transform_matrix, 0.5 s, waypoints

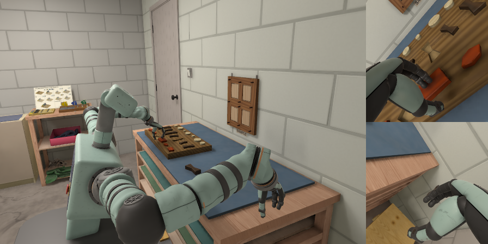R 496 -457 150, 0 -4 -100, 97 26 -1, 50, tips 13 8 104, 17 70 106, 4 71 105. L 465 489 77, 0 0 -100, -100 -7 0, 37, tips 13 -14 104, 18 -64 106, 3 -63 105. Base. Camera 59 -887 568, 37 89 -27, 92 -40 -3
right matrix: -0.259 0.966 -0.001 0.496 0.965 0.258 -0.040 -0.457 -0.038 -0.011 -0.999 0.150; gripper: 0.050; thumb: 0.013 0.008 0.104; index: 0.017 0.070 0.106; middle: 0.004 0.071 0.105
left matrix: 0.074 -0.997 -0.001 0.465 -0.997 -0.074 -0.005 0.489 0.004 0.001 -1.000 0.077; gripper: 0.037; thumb: 0.013 -0.014 0.104; index: 0.018 -0.064 0.106; middle: 0.003 -0.063 0.105
base: 0.000 0.000 0.000

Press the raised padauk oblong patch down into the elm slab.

right matrix: -0.258 0.966 -0.001 0.496 0.965 0.258 -0.040 -0.458 -0.039 -0.011 -0.999 0.150; index: 0.018 0.071 0.106
left matrix: 0.074 -0.997 -0.002 0.465 -0.997 -0.074 -0.006 0.491 0.005 0.002 -1.000 0.060; thumb: 0.012 -0.014 0.105; middle: 0.003 -0.064 0.105
